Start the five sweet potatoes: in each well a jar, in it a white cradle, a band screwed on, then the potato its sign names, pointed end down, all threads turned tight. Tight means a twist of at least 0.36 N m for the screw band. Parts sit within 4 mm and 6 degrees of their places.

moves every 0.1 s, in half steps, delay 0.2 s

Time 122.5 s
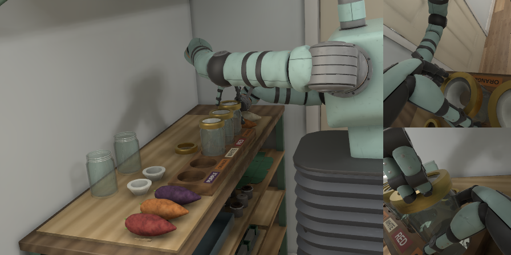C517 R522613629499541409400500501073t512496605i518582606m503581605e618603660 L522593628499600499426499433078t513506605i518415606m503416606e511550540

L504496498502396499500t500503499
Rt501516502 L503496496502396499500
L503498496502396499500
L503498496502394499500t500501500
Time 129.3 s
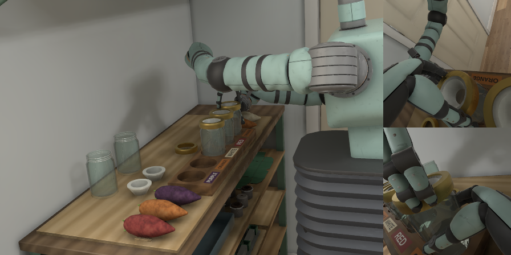C517 R522613629499541409400500501072t513497605i517582606m503581606e618603660 L522596628500600500410500457072t513503605i519419606m504418605e523552553

Lt499489501i499509501m500503500
L502496495t500497500i500502500m500501500
L502492495500494500500t500501500i500499500m500499500
L503484496500480500500t500501500i500499500m500498500
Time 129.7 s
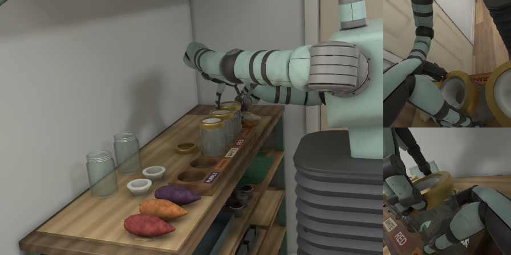C517 R522613629499541409400500501072t513497605i517582606m503581606e618603660 L522596628500600500406500467072t513503605i519418605m503418605e526551556

L502478495501460502500t500501500i500498500m500498500
L501484493501430502500t500502500i500498500m500497500
L503494494502406499500t500504499i500495499m500494500e433514418
L503498494502396499500t500504499i499496499
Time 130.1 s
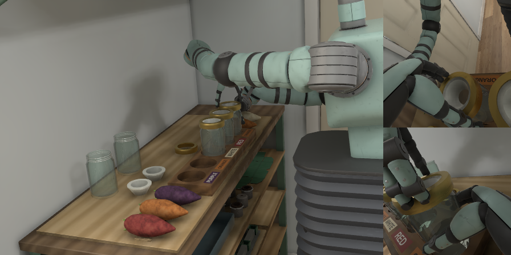C517 R522613629499541409400500501072t512497605i518582606m503581606e618603660 L522593628499600499416499446076t513505605i519416605m503416605e515553545

L503498496502394499500
L504498498502396499500
L504496498502396499500t500501500
L503498496502396499500
